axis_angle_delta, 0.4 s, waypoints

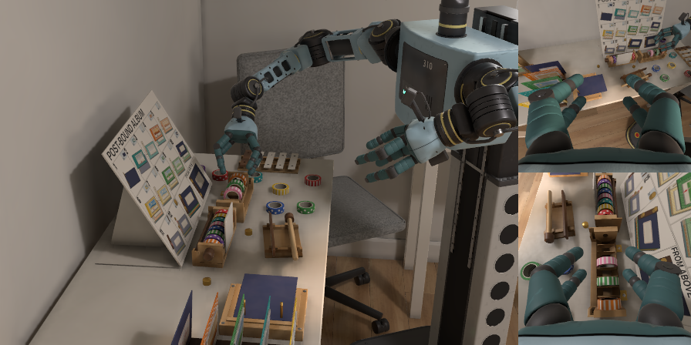R 510 -183 101, 34 67 -66, 89 -45 0, 56, tips 19 -36 131, 19 36 131, -19 36 131, -19 -36 131. L 401 329 317, 65 -54 -53, -64 -77 0, 56, tips 19 36 131, 19 -36 131, -19 -36 131, -19 36 131. Base. Camera 942 1350 814, -28 -87 -42, -95 31 0

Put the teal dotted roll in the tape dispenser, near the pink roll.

right position: -7.4 -10.4 -0.7; rotation: -0.74 0.44 -0.51 11.6; gripper: 5.7; thumb: 0.0 0.0 0.0; index: 0.0 0.0 0.0; middle: 0.0 0.0 0.0; ring: 0.0 0.0 0.0
left position: 0.0 0.0 0.0; gripper: 5.7; thumb: 0.0 0.0 0.0; index: 0.0 0.0 -0.1; middle: 0.0 0.0 0.0; ring: 0.0 0.0 0.0
